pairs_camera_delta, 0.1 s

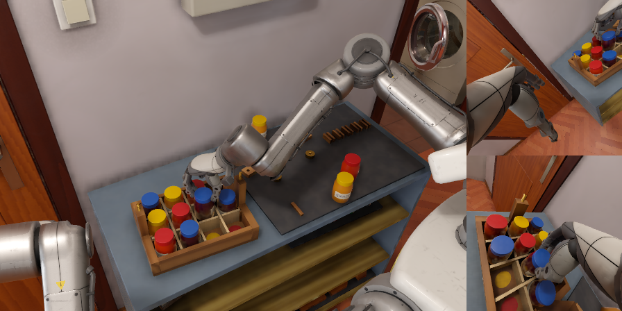R -79 102 1092, -1 73 68, -91 -29 30, 40, tips 14 22 134, 26 78 135, 7 79 135, -11 47 60. L -327 208 770, -2 74 68, 35 64 -69, 104, tips 9 10 133, 25 -112 135, 7 -113 135, -11 -113 131. Base. Camera 944, 2 -74 -68

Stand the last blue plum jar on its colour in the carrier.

R: position x=+0 y=+16 z=+15 rotation rx=-0.1 ry=+0.0 rz=+0.1 grip=-15 thumb thumb_x=+1 thumb_y=+16 thumb_z=-3 index index_x=-1 index_y=-8 index_z=-2 middle middle_x=+0 middle_y=-9 middle_z=-2 ring ring_x=+0 ring_y=+0 ring_z=+0 | L: position x=+0 y=+0 z=+0 | base forward=+0 left=+0 turn_left=+0.0
